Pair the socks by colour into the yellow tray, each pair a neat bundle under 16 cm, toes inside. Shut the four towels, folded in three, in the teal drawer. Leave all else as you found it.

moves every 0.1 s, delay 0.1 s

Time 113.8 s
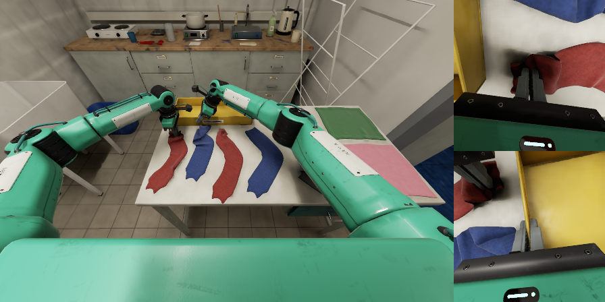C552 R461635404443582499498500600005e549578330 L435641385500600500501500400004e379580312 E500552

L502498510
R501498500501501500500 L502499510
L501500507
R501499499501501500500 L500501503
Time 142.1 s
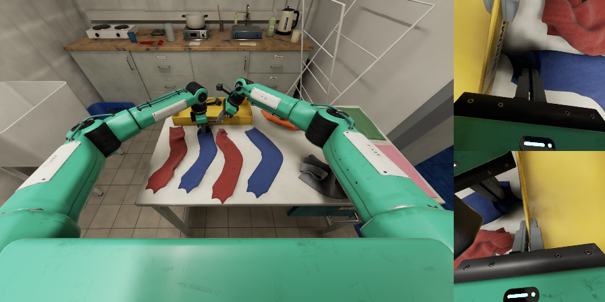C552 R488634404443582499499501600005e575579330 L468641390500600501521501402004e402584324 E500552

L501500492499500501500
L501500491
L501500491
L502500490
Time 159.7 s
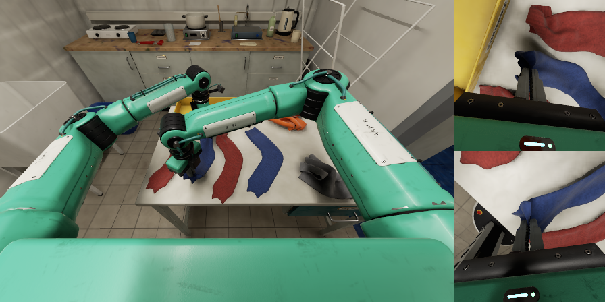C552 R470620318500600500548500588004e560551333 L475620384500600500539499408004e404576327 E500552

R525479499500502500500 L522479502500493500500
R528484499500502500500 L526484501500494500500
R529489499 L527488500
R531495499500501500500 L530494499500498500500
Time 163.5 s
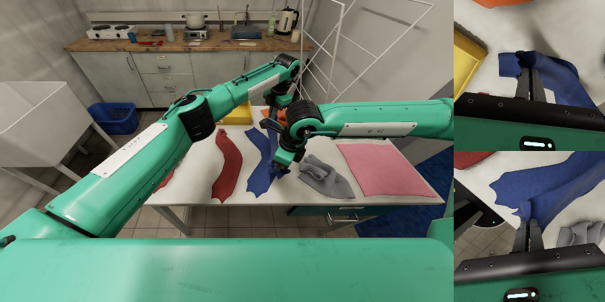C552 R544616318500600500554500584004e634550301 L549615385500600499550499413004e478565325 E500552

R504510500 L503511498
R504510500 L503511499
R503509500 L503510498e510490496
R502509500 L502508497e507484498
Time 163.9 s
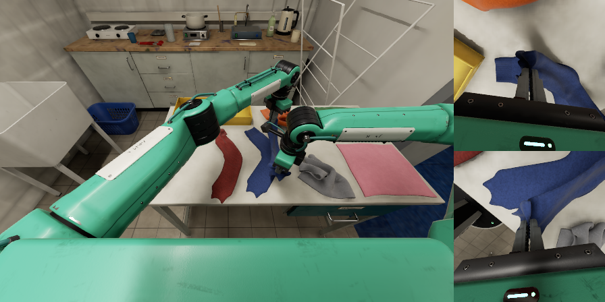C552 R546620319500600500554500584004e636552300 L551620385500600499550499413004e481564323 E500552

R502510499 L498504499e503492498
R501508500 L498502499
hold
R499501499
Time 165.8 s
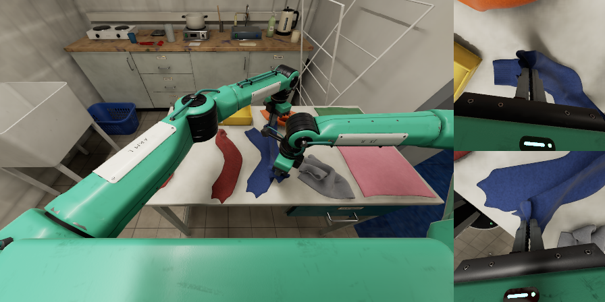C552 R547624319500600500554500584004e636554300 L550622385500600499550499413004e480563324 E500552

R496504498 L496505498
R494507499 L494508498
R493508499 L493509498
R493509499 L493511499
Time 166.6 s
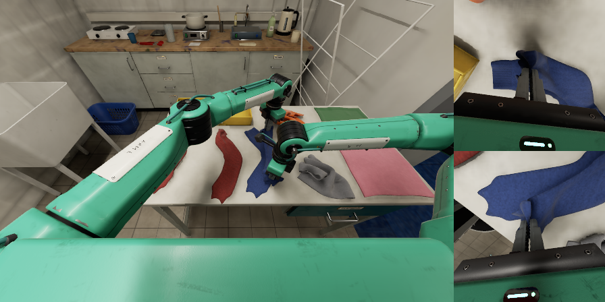C552 R542632319500600500554500584004e631558305 L546631385500600500550500413004e475568326 E500552

R490508499 L489509499
R490508499 L489508498
R490508499 L490508499
R490508499 L490508499
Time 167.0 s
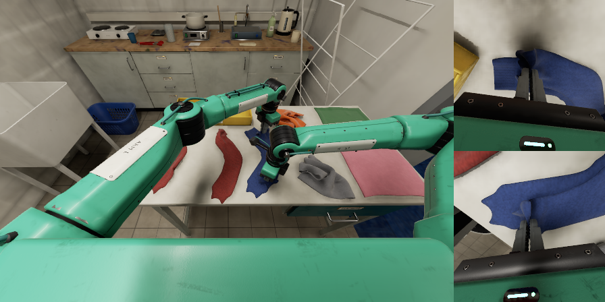C552 R538636319500600500554500584004e628561308 L542636385500600499550499413004e470571327 E500552

R490508499 L489508499
R489507499 L489507499
R488506498e490503508 L489506499e492503502
R490505499e492502506 L491504499e492500501
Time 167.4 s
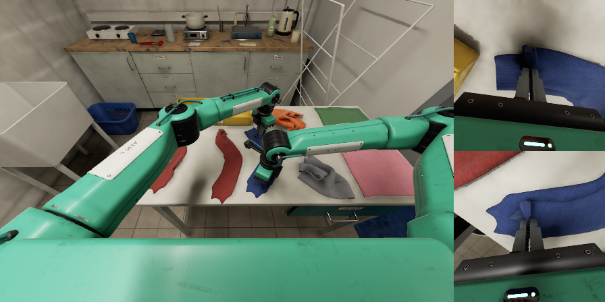C552 R534640319500600500554500584004e623563312 L538639385500600499550499413004e465572329 E500552

R493503499e495503504 L494502498
R497501499e499502501 L496501499
hold
hold
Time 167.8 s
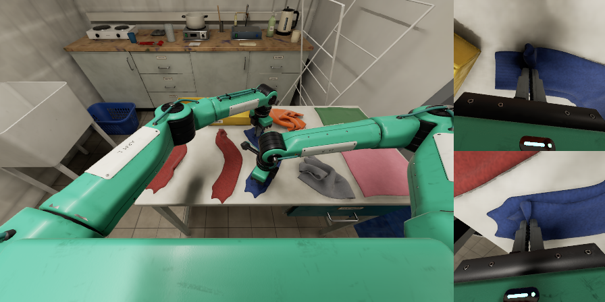C552 R532641319500600500554500584004e622564313 L536641385500600499550499413004e463572329 E500552

hold
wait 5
R496498499 L497498499
R493498499 L494497498
R492500500 L492499498
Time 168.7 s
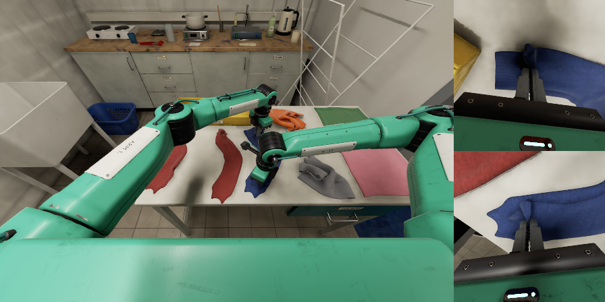C552 R531641319500600500554500584004e620564314 L536640385500600499550499413004e462572330 E500552

R494502500 L493502498
R497502500 L496502498
hold
hold
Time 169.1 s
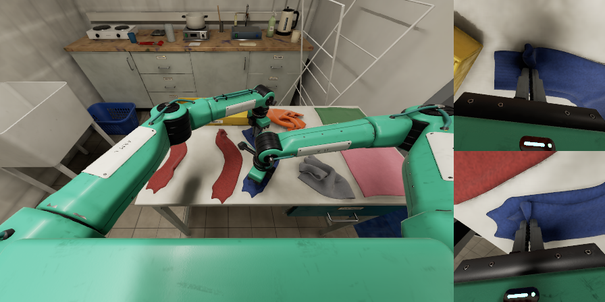C552 R530641319500600500554500584004e619564315 L534641385500600499550499413004e460573330 E500552

hold
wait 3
L499500498
R499500499
hold
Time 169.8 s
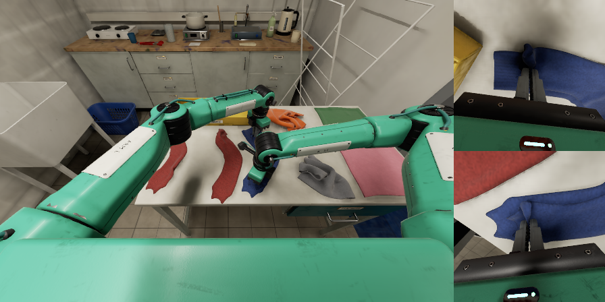C552 R529642319500600500554500584004e619565315 L534641385500600499550499413004e460573330 E500552

hold
hold
R498499497500500500538 L497499501501500500539
R496499494 L496499504
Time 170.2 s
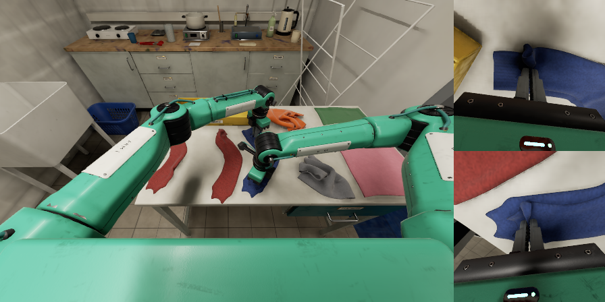C552 R529642319500600500554500584018e619565315 L534641385500600500550500413018e460573330 E500552

R494499492 L494499507
R494500491 L494499507
R495500492 L495499505
hold
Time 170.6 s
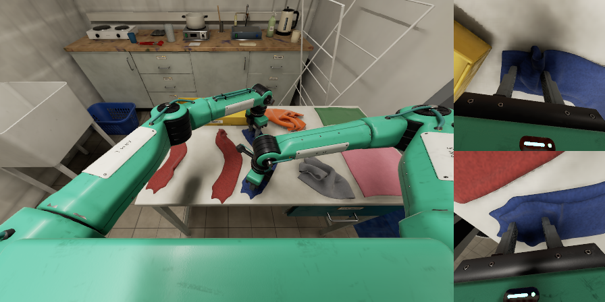C552 R527642316500600500554500584042e617565316 L532641388500600500550500413043e461573330 E500552

L499499499
hold
L499500499
hold
hold
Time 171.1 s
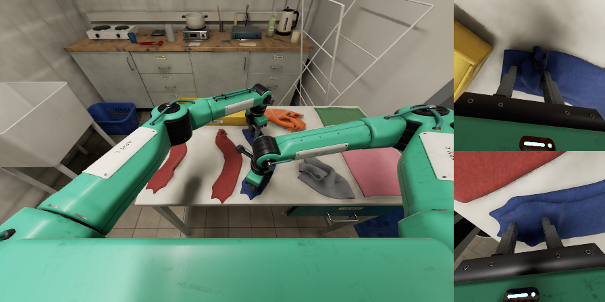C552 R527642316500600500554500584042e617566316 L532642389500600500550500413043e461573330 E500552

hold
R499494499 L499493499
R499488499 L498487499
R500481499 L498480498
R501476499 L497476497
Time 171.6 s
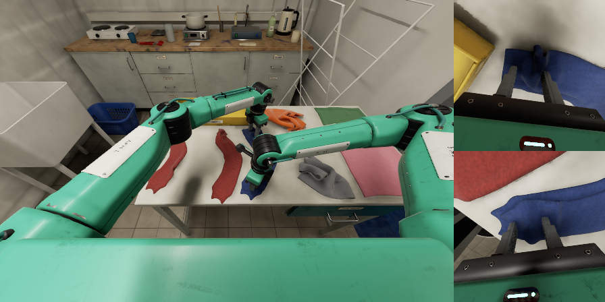C552 R527638316500600500554500584042e618563316 L532638389500600500550500413043e459571330 E500552

R503476500 L492474495
R507479501 L486473493
R512482503 L477474489
R516484504 L470474485e463487507
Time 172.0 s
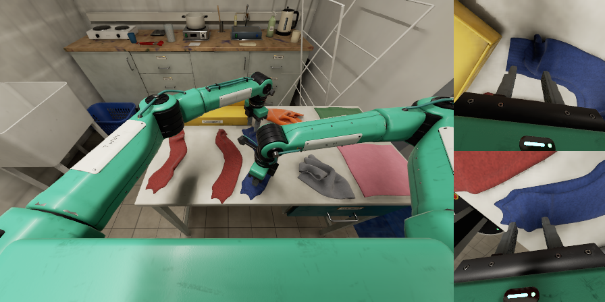C552 R530629317500600500554500584042e622558313 L527627387500600501550500413043e449566333 E500552

R518485504 L466475483e457486504
R520486505 L465475482
R521486505 L464475482
R521487505e519492482 L463476483
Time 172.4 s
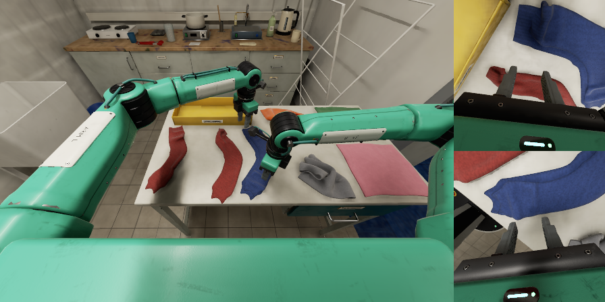C552 R539622319499600500554500584042e631554305 L513615379501600501550500413043e429559334 E500552

R521489505e518492482 L461480485499501500500
R521490505 L459484488499503500500
R521493505 L457488492499504500500
R521496504 L455494494499506501500
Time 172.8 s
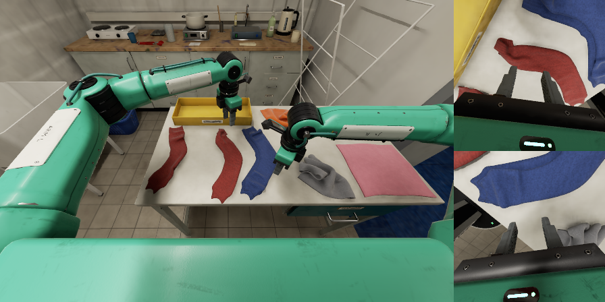C552 R549618322499600500554500584042e639552297 L496608374501600501547500412043e411557331 E500552

R522496504 L453496496499507501500
R522496504 L454497497500507500500e463499487
R522497503 L454497497500507500500e463498485
R522497503 L453497496500506500500
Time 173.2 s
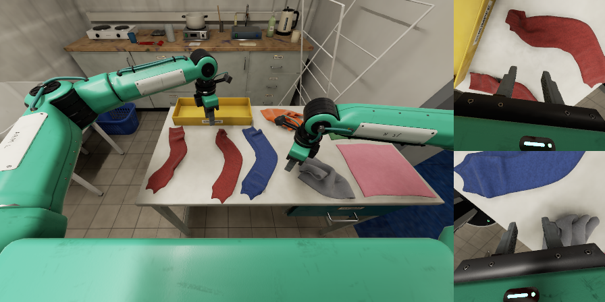C552 R559617324499600500554500584042e646552288 L476606372500600500538500407043e394556325 E500552

R522497504 L453497496500506500500
R522497504 L455497497500507500500
R518497503 L464498498499506500500
R512498502 L474499498499503500500
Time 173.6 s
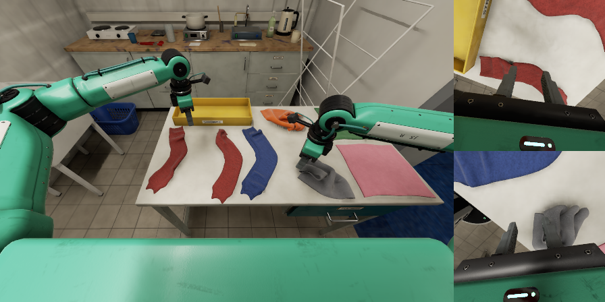C552 R569616326499600500554500584042e650553280 L456605371501600500528500404043e380557317 E500552

R506499501e500501498 L487499498e493496495
Re499499501 L496499499500501501500
hold
hold
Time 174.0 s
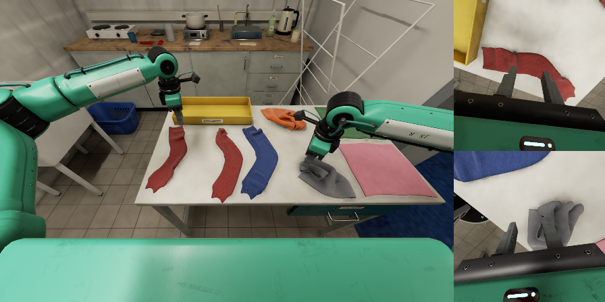C552 R571614327499600500554500584042e651552278 L451604371500600500526500403043e378555315 E500552

hold
hold
hold
L500500499
hold
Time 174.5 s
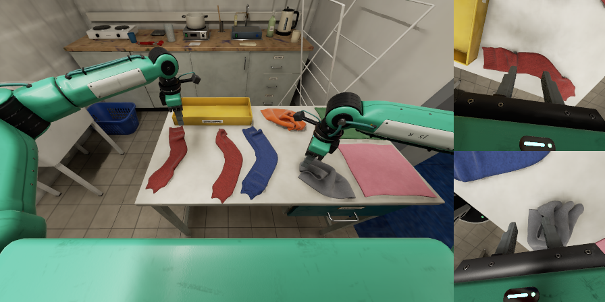C552 R571615326500600500554500584042e651552278 L451605371500600500526500403043e378555316 E500552

hold
hold
R493502503500497500506
R484506508500494500500
R475511514500490500500
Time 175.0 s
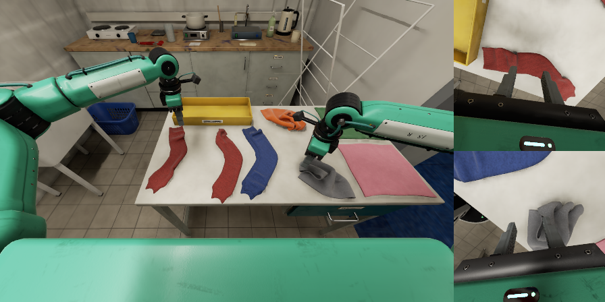C552 R569616328499600500551500586048e649552283 L451605371500600500526500403043e378555316 E500552

R470514518500487499500
R467515519500486499500
R467515519500486500500e472504536
R468515519500486500500e472503533
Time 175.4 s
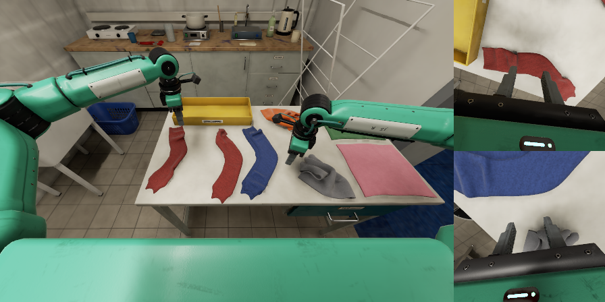C552 R556623336500600499534500594048e638554299 L451605371500600499526500403043e378555315 E500552

R470514518501486500500
R476516514501490500500
R484517509500494500500
R491517505
